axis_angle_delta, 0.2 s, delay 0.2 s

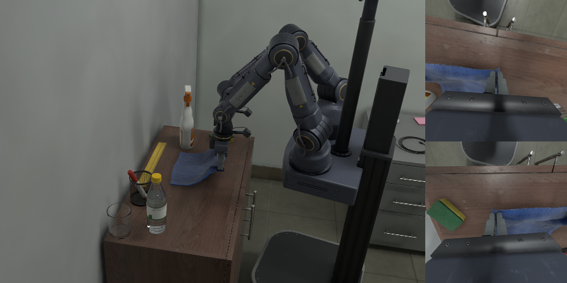R 414 133 94, 0 0 -100, -30 95 0, 4. L 364 296 92, 0 0 -100, -30 95 0, 4. Camera -158 1779 1124, 30 -81 -51, -92 -38 5

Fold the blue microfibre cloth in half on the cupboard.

right position: 0.2 0.3 9.6; rotation: -0.05 0.00 1.00 3.7; gripper: 0.0
left position: -1.0 0.5 9.6; rotation: 0.06 0.13 0.99 3.5; gripper: 0.0
